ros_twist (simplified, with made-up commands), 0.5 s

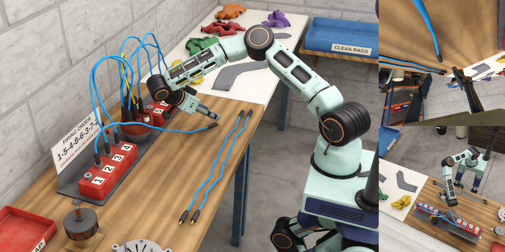R 498 -160 76, -39 -65 -65, 86 -52 0, 64. Base. Camera 52 1094 924, 32 -76 -56, -93 -38 -2

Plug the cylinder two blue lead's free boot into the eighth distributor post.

twist: {linear: {x: 0.000, y: -0.003, z: -0.013}, angular: {x: -0.01, y: 0.01, z: 0.01}}
gripper: {position: 0.064}
cmd_vel: {linear: {x: 0.000, y: 0.000}, angular: {z: 0.000}}
